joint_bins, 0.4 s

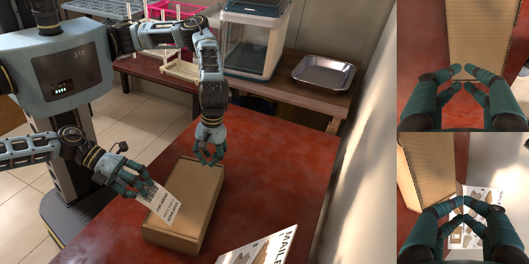R joints 87 49 -107 129 7 -55 89, 522 -58 788, 82 36 -44, 40 18 90, 0, tips 19 -5 129, 19 6 130, -19 6 130, -19 -5 130. L joints 105 29 -111 78 106 -79 68, 552 159 769, 0 0 -100, -91 -41 0, 4, tips 19 10 131, 19 -10 131, -19 -10 131, -19 10 131. Torso joints 499. Base. Camera 943 -335 1352, -52 59 -61, 74 68 2

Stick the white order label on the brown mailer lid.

120 82 135 102 132 109 134 0 128 128 128 128 128 128 128 128 128 128 128 128 128 128 128 128 128 128 128 10 128 128 128 128 128 128 128 128 128 128 128 128 128 128 128 128
